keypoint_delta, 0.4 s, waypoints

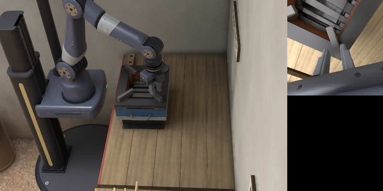R -50 1247 1314, -1 100 1, 78 0 62, 24. Base. Camera 1465, -6 69 72, 100 8 0

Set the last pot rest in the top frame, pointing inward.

R457434502455499506549499495 B500500500
